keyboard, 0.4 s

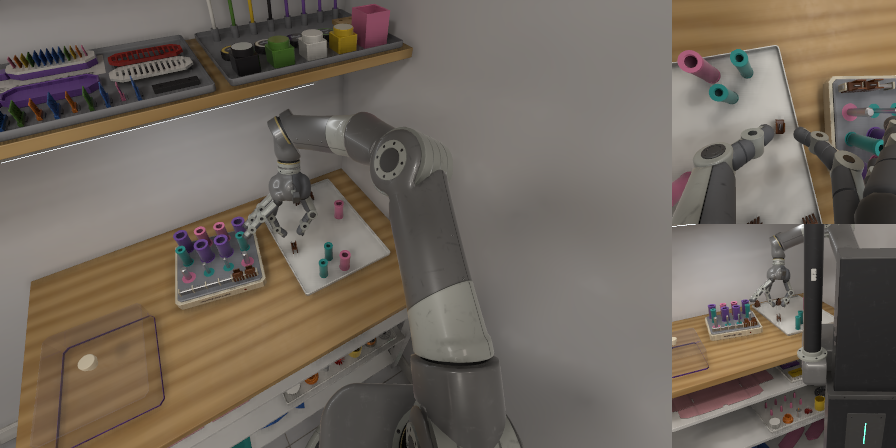R -128 680 573, -3 93 -36, -97 -12 -22, 26, tips 0 -26 176, 30 125 157, 0 23 178, -30 124 157. Base. Camera 779, 0 75 66, 100 0 0

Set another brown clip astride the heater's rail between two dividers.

> f45 e2 x6 thumb 0 4 0 middle 0 -5 0
